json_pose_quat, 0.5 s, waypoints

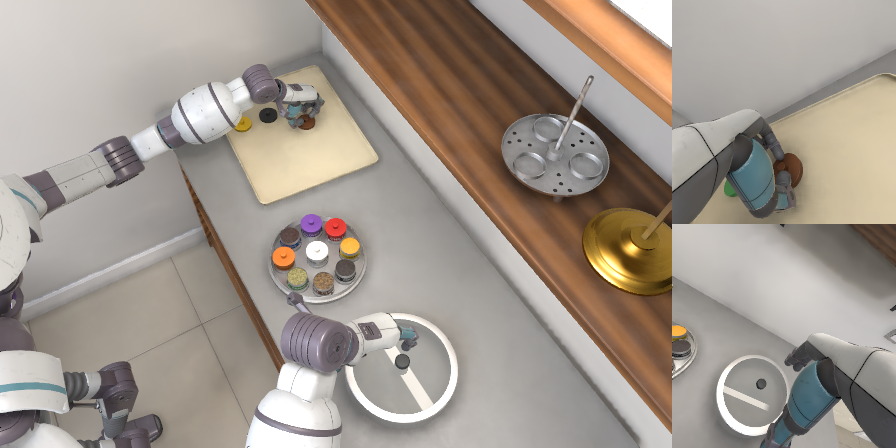R 707 -294 271, 0 0 -100, 100 0 0, 119, tips 21 -14 152, 30 130 154, 6 130 155. L 898 547 17, 7 3 -100, -96 -29 -7, 10, tips 24 -36 133, 26 -79 135, 9 -54 93. Base. Camera 490 -639 1353, 21 50 -84, 92 -40 0
{"right": {"position": [0.707, -0.294, 0.271], "rotation": [0.000, 0.707, 0.707, 0.000], "gripper": 0.119, "thumb": [0.021, -0.014, 0.152], "index": [0.030, 0.130, 0.154], "middle": [0.006, 0.130, 0.155]}, "left": {"position": [0.898, 0.547, 0.017], "rotation": [0.030, -0.802, 0.596, -0.019], "gripper": 0.010, "thumb": [0.024, -0.036, 0.133], "index": [0.026, -0.079, 0.135], "middle": [0.009, -0.054, 0.093]}, "base": [0.000, 0.000, 0.000]}

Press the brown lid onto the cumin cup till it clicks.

{"left": {"position": [0.898, 0.546, 0.015], "gripper": 0.001, "thumb": [0.024, -0.041, 0.133], "index": [0.028, -0.069, 0.135]}}
